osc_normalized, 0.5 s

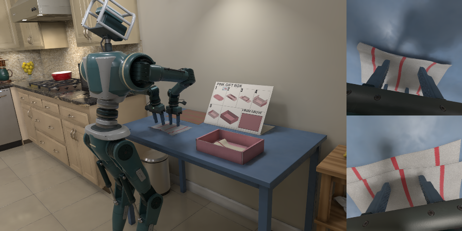R 460 5 822, -4 -1 -100, 0 -100 1, 60. L 334 6 868, 15 -1 -99, 1 100 -1, 60. Base. Camera -709 -1260 1374, 65 71 -28, 72 -69 -7

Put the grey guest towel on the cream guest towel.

[0.001, 0.001, -0.044, 0.000, 0.000, 0.000, -0.08, 0.000, 0.000, 0.000, 0.000, 0.000, 0.000, -0.08, 0.000, 0.000, 0.000]
